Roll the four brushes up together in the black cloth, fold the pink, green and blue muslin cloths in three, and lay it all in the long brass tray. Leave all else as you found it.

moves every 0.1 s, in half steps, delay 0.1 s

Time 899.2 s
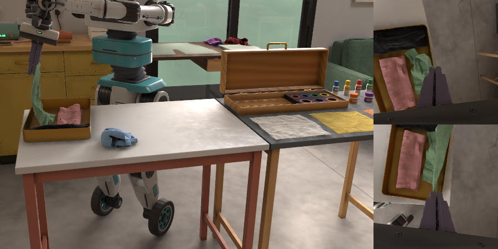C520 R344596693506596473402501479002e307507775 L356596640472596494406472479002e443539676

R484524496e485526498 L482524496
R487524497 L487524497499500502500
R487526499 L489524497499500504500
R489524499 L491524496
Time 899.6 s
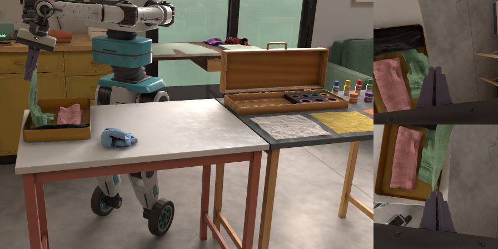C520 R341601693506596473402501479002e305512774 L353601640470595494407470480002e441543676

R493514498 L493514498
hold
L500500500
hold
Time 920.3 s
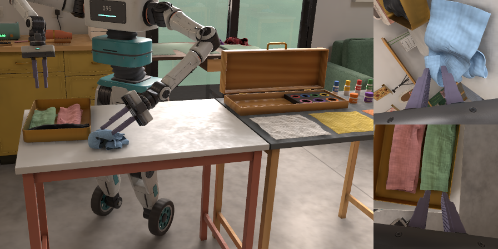C520 R348622694509596474402504479024e301529768 L429636605431542441554584497024e521565687

L487502507
L489500507
L495500505
hold
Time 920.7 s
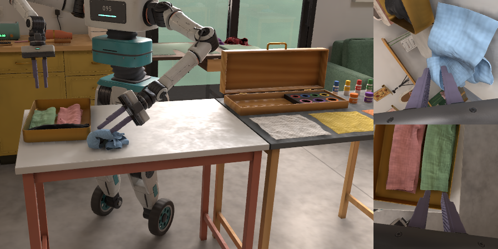C520 R348622694509596474402504479024e301529768 L427636606431542441554584497024e520565686

hold
L500500500500500500494
hold
hold
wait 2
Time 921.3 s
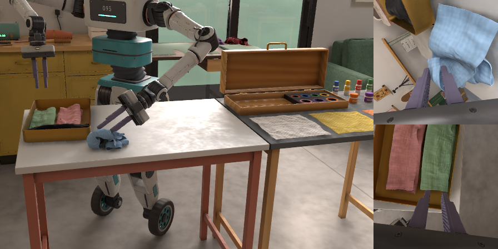C520 R348622694509596474402504479024e301529768 L427636606431542441554584497019e520565686

hold
L500500500500500500494
hold
hold
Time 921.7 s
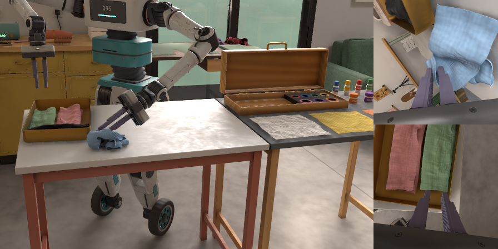C520 R348622694509596474402504479024e301529768 L427636606431542441554584497012e520565686

L500502500
L500502500500500500496
hold
L502502499500500500495
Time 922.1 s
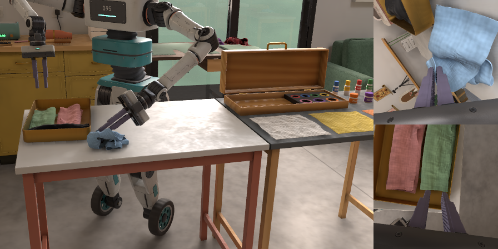C520 R348622694509596474402504479024e301529768 L427636606431542441554584497002e520565686

L502504499
L503504497
L501502498
hold
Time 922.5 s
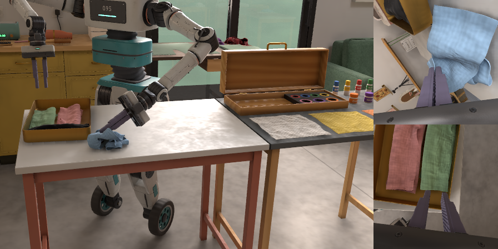C520 R348622694509596474402504479024e301529768 L427637606431542441554584497002e520565686

hold
R502490499500498500500 L502486501509496502500
R506482500498496501500 L505472505517490502500
R506480500498494501500 L508472506519490501500
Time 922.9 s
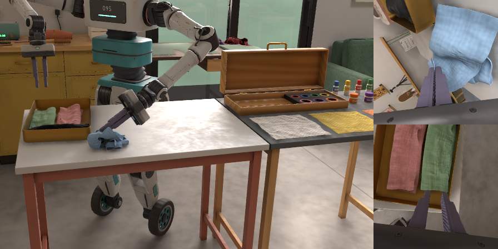C520 R349620694510596473403503477024e301528768 L428633607434546441553584506002e521561685

L507486502513494501500e504478499
R500496500 Le508508508
Le506520509
R500500500 Le503516505
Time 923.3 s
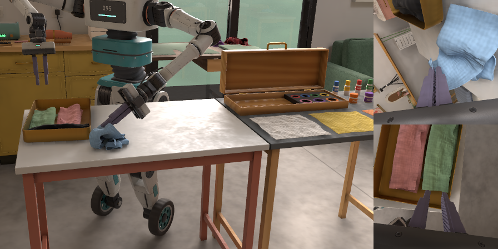C520 R349619694510596473403503476024e301527769 L429632607434548442553584511002e522559686

Le503512505
Le503512505
Le506514509
hold
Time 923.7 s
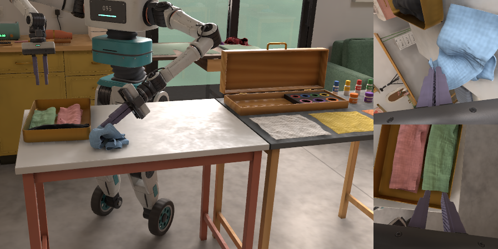C520 R349619694510596473403503476024e301528769 L429632607434548442553584511002e523562688

Le503510505
Le504512507
Le504512507
Le501510504
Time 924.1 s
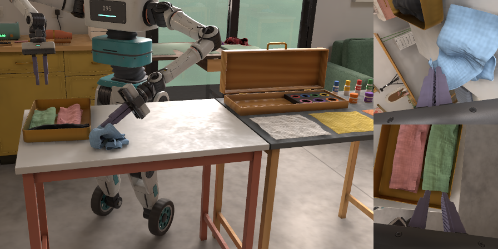C520 R349619694510596473403503476024e301528769 L429632607434548442553584510002e524564689

Le501510504
Le502514506
Le502518508
Le502518508
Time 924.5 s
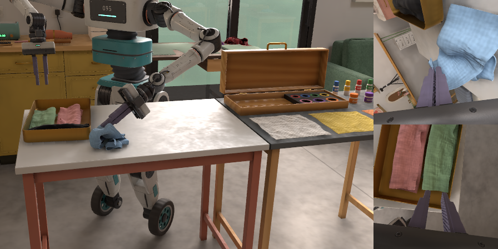C520 R349619694510596473403503476024e301528769 L429632607434548442553584511002e524567690

Le503520510
R502492501498498499500 L502488501508496500500e503506505
R506478500496496499500 L508470506521490501500e511480503
R511470501494494502500 L511458510529486501500
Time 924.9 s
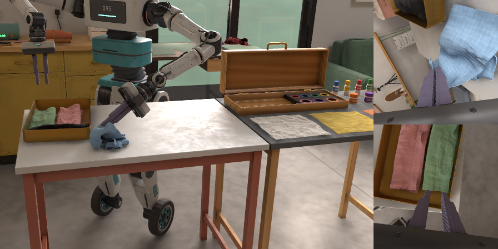C520 R350616694511595471404503474024e300527770 L430628607437554444552583522002e526568692

R513470501494494502500 L511458511532484502500
R513474501496494499500e502484508 L512458513532484502500
R513476503496492499500 L511454511532484502500
R515476502496492499500 L512454513530482502500
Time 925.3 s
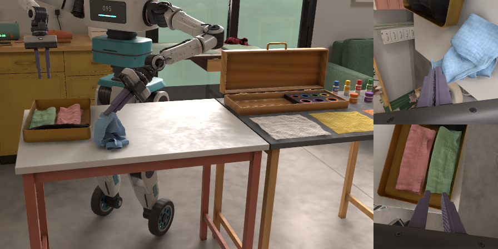C520 R352611694512594469405502469024e300524772 L432619610442564450547577544002e527561691

R515478500496494499503 L512454515527480501500
R515482500496494501500 L514452515523480502500
R515488502496492501500 L513452519523480502500
R517490502493490498500 L514450521523480502500
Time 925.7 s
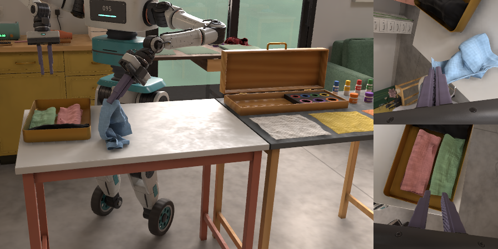C520 R356607695513593466407500464027e301522773 L435609614448573454538567564002e528557691

R517492502490488492500 L514450523523480502500
R517492502491486488500 L514448523523480502500
R518492499490484486500 L514448523523480502500
R520494499488484487500 L515450525523480502500
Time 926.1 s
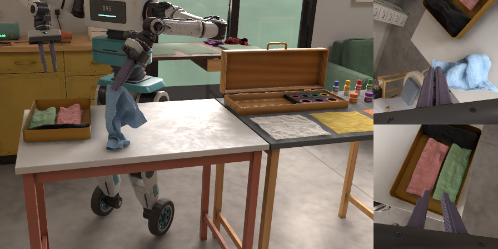C520 R359605695524589461411504454027e298526777 L438597619454579460525555580002e528554691

R523494500489486489500 L515452527523480502500
R523494500489486489500 L514454527523480502500
R522494498489484489500 L513454526523480502500
R524494498489484489500 L513458526523480502500
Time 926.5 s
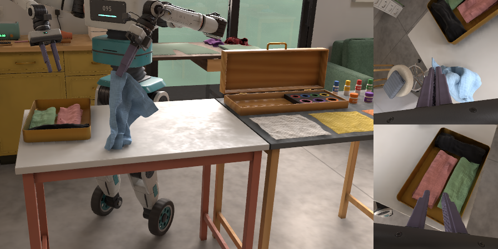C520 R365604695536583457418507444027e295531781 L442587625458585468511540591002e527552690

R524494498489486489500 L513462526523480502500
R527494499490486486500 L512466524523480502500
R529496499490484486500 L510468522523480502500e489486489
R528496497489484489500 L510472520521478503500e494482491
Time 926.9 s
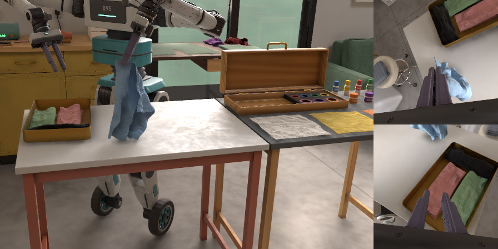C520 R371602694551574456427510433027e293536783 L445578631461589478494521598002e525549688

R528496497489486489500 L509474518518474504500e497488497
R530496496489486489500 L509476518514470505500
R530494494489484489500 L508476521513470503500
R532496496489484489500 L508476521513470503500
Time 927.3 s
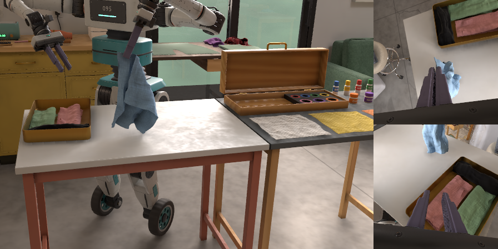C520 R378601693562566456436509424027e293542783 L447572635463591479472510595002e525547688

R534496497488486487500 L508478521514472505500
R534496495488486487500 L509478518514472505500
R534498495489484489500 L509478518514470505500
R526498497492488492500 L504484515511478503500
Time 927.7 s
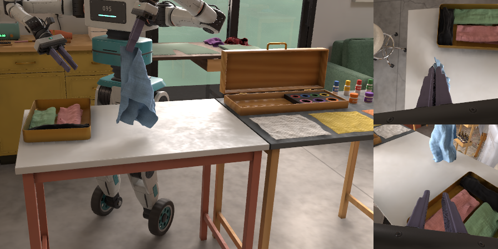C520 R385601692571557459445508417027e293550780 L448568639464591480453501588002e525546688

hold
hold
R500500500
hold
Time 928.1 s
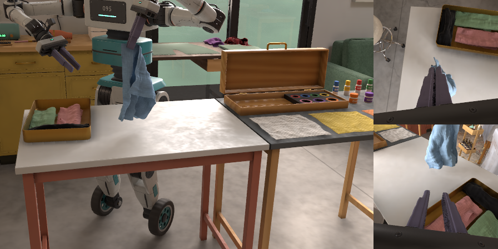C520 R386601692573555459447508416027e293551780 L448567640465592481450499587002e525546688

hold
hold
R516500498497494495500 L504492507506486500500
R532498496491486490500 L507482517511474503500
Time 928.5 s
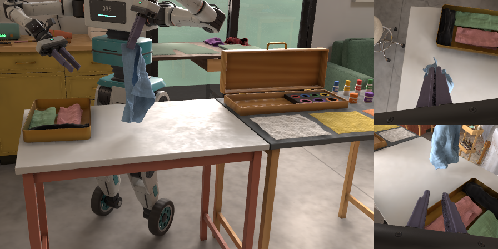C520 R387600692574553460448508415027e294553779 L449567640465592481447497585002e525545687

R538498494489484489500 L507478519514470505500
R538498494489486489500 L507480519514470505500
R540500494488486487500 L507482517514470505500
R540500494488484487500 L507484517513472503500
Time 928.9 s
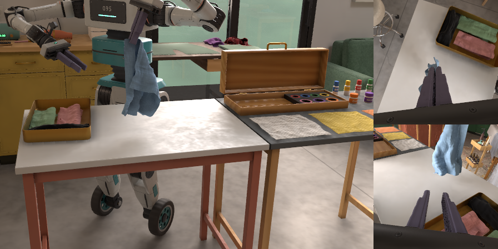C520 R396600691583543465459504409027e297563775 L450562644466593483429487569002e525544688

R542500493489484489500 L505484517513472503500
R540500494491486490500e521532476 L505486517514470505500
R524500498494492493500 L506486515514470505500
L506486515514470505500
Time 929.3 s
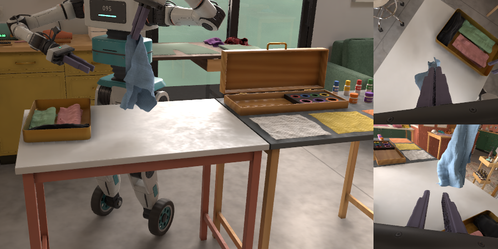C520 R404600689589534471469500405027e301570771 L452559648467593485415478548002e525543688

R500500500 L504488515514472505500
L506490513514472505500
L505492511514470505500
L503492512514470505500
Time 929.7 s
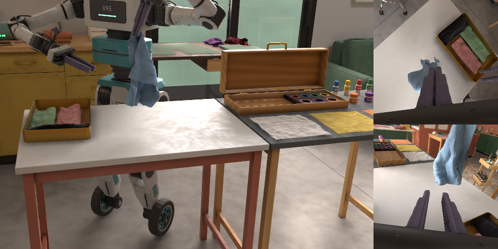C520 R404600689589534471469500405027e301570771 L453557651467594487408471525002e525542688

L503492512513470503500
L503494510513472503500
L503496510511474503500
L503498510511474503500
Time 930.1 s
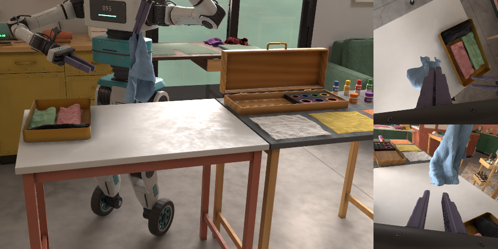C520 R404600689589534471469500405027e301570771 L453555654468594489405468502002e525541688

L503498510509476504500
L502498508509476502500
L502496508509476502500
L502496508509476502500
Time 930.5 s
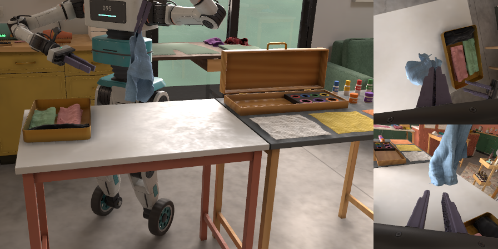C520 R404600689589534471469500405027e301570771 L454555655468594489407467484002e525541688

L502498508509476502500
L502498508509476502500
L502498508509476502500
L502498506509476504500
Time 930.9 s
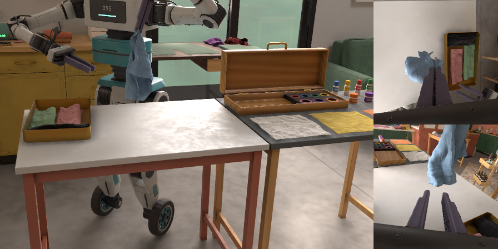C520 R404600689589534471469500405027e301570771 L454554657469594490412467465002e526541688

L502498506509476504500
L502498506509476502500
L501498504509476502500e506492507
L499500504509476502500
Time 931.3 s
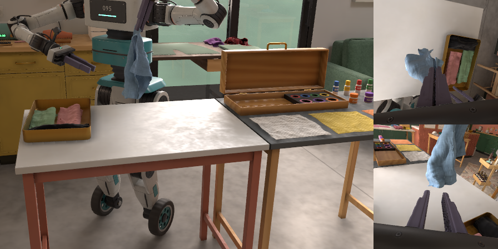C520 R404600689589534471469500405027e301570771 L455554658469594490421468448002e526540689

L501498504507476502500
L501500504507478502500
L501500502505486503500
L500500500502496501500
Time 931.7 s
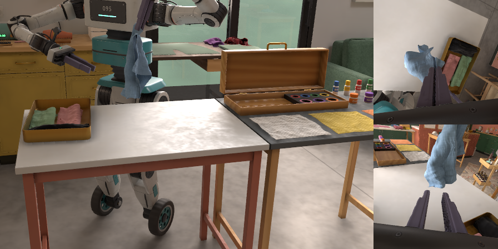C520 R404600689589534471469500405027e301570771 L455554659468594490431470435002e527540690

hold
hold
hold
hold
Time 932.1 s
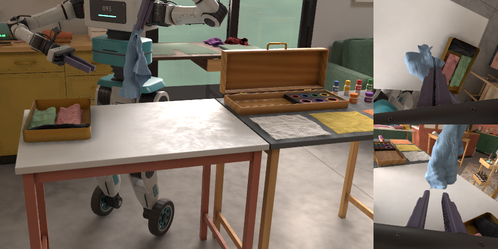C520 R404600689589534471469500405027e301570771 L455554659468594491430470435002e527540690

hold
hold
hold
hold
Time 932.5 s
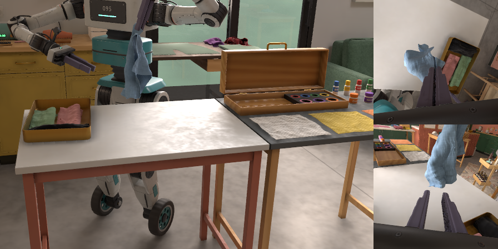C520 R404600689589534471469500405027e301570771 L455554659468594490430470435002e527540690

hold
hold
hold
hold
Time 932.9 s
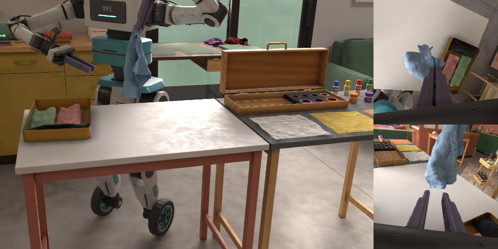C520 R404600689589534471469500405027e301570771 L455554659468594490430470435002e527540690

hold
hold
hold
hold
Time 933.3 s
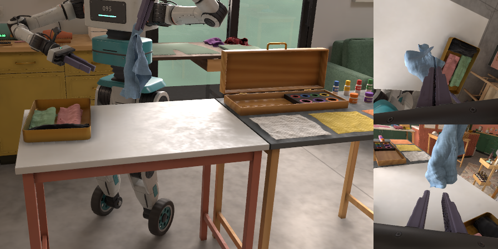C520 R404600689589534471469500405027e301570771 L455554659468594490430470435002e527540690

hold
hold
hold
hold
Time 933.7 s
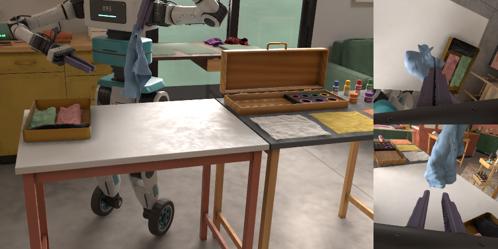C520 R404600689589534471469500405027e301570771 L455554659468594490430470435002e527540690

hold
hold
hold
hold
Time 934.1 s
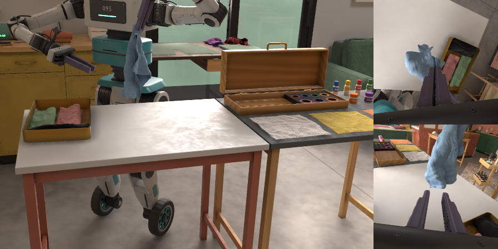C520 R404600689589534471469500405027e301570771 L455554659468594490430470435002e527540690

hold
hold
hold
hold
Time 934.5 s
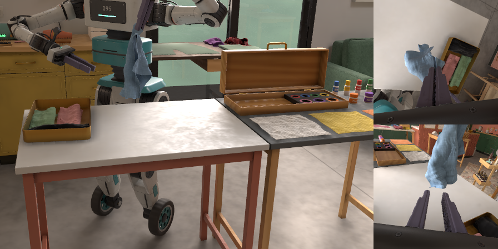C520 R404600689589534471469500405027e301570771 L455554659468594490430470435002e527540690

hold
hold
hold
hold
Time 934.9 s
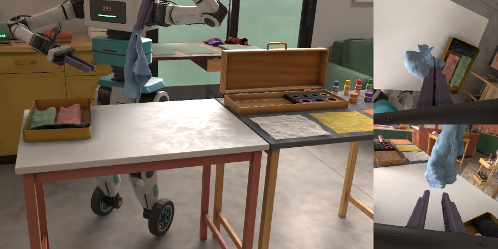C520 R404600689589534471469500405027e301570771 L455554659468594490430470435002e527540690

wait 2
L500500500499504498500
L499500502498508499500
L499500502496510499500
L499500502496512499500
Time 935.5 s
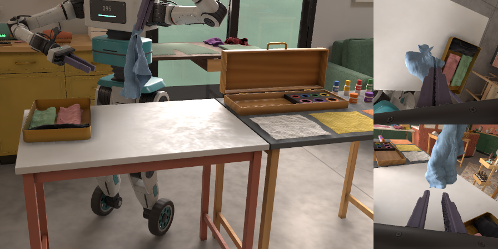C520 R404600689589534471469500405027e301570771 L454554659469594490427469439002e527540690

L499500502496516499500
L499500502495520497500
L499500502493520498500
L499500502491522498500
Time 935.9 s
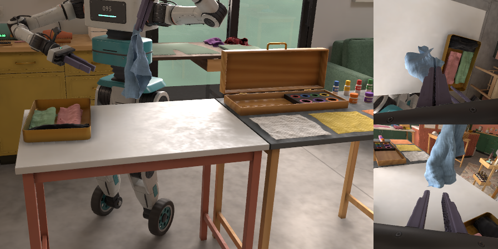C520 R404600689589534471469500405027e301570771 L454554659469595491420469450002e526540689

L499500504491524498500
L497500505493526498500
L497500505491528496500
L497500503491528496500
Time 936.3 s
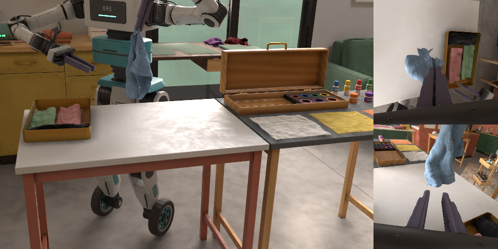C520 R404600689589534471469500405027e301570771 L454554660468594491411467468002e526540689

L497500505491530496500
L497500505491530498500
L497498505491530498500
L499498504489530497500
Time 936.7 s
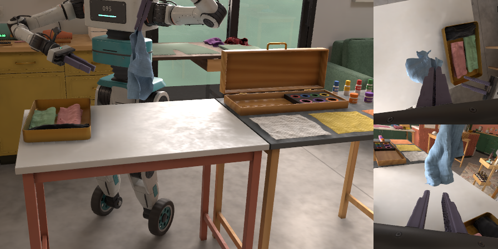C520 R404600689589534471469500405027e301570771 L453554661468594491406468491002e526540689

L497500505489530497500
L497502505491530496500
L497500505491530496500
L497500505491528496500
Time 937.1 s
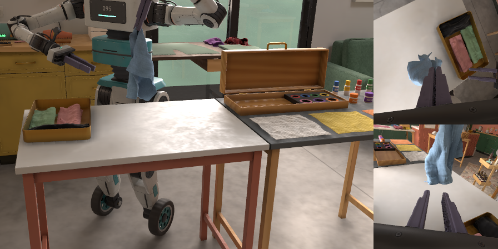C520 R404600689589534471469500405027e301570771 L453554662469595491406470515002e526541688

L499500504491528498500
L499500502491526498500
L499500502493524498500
L497500505493524498500
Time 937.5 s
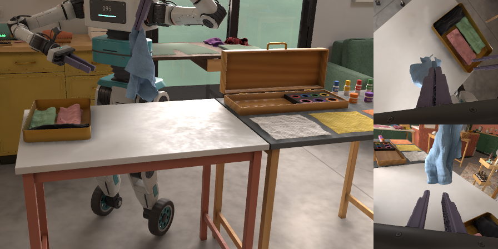C520 R404600689589534471469500405027e301570771 L452554663468594490411474536002e526541688

L497500505493522498500
L499500502493520498500
L499500502493518498500
L499500502495514497500
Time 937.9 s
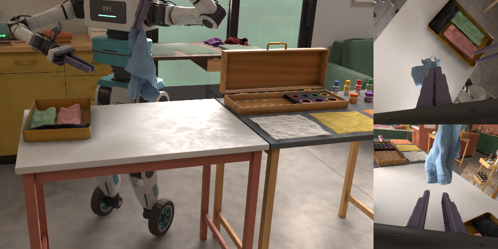C520 R404600689589534471469500405027e301570771 L452554664468594491417477552002e525541688

L499500502496512499500
L500500500498508499500
L500500500498504501500
L500498500500502500500
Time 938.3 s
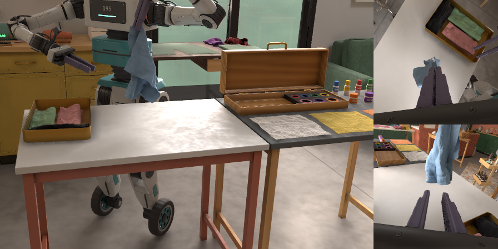C520 R404600689589534471469500405027e301570771 L452554664469595491421480558002e525541688

hold
hold
hold
hold
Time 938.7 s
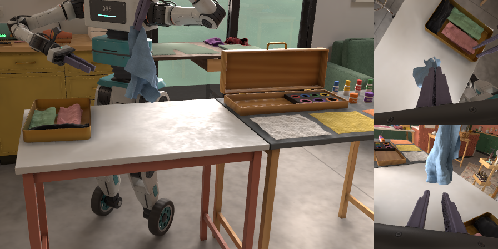C520 R404600689589534471469500405027e301570771 L452554664469595491422480559002e525541688

hold
hold
hold
R508496492499496498500 L499500502501502504500
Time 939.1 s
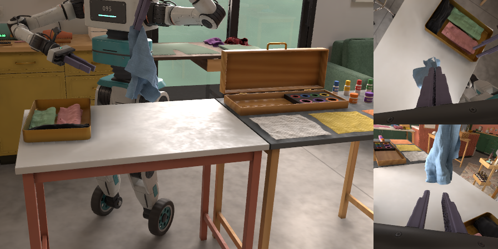C520 R404600689589534471469500405027e301570771 L452554664469595491422480559002e525541688

R516490483499492496500 L497500505502506508500
R523488479500490494500 L498500507500508506500
R527486476498490494497 L496500507499510502500
R528484474498492494500 L494500510496510499500
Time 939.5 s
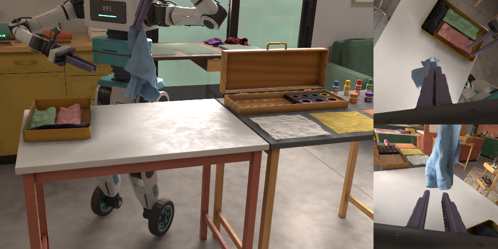C520 R408598685592531477476501403027e305573764 L451554666465593493426477563002e526542689

R530482471499492496500 L494502510496512499500
R530482471499490496500 L493500512496512499500
R530482471498490494500 L493500512496512499500
R530484471498492494500 L492500510496512499500
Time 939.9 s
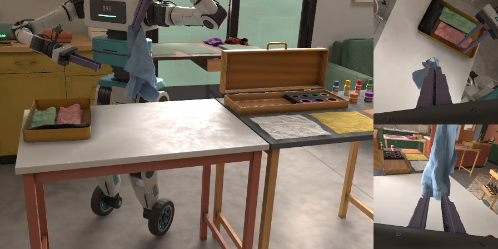C520 R415594679595527484483501401024e313574755 L450554668465593492431480570002e526542689

R530486471498492494497 L494500510496512499500
R528484472498490494500 L494500510498512499500
R526486474499490496500 L494500510498510501500e501494502
R523486477499492496500 L496500507498508501500
